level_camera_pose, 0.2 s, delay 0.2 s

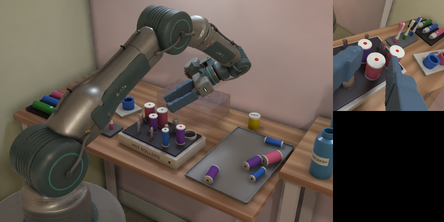R -2 650 1183, -86 50 -7, -10 -3 99, 41. Base. Camera 780, -1 51 86, 100 2 0
R499662546414550493490497599041 B500500500

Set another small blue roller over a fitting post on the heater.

R506657539415551513514500599024
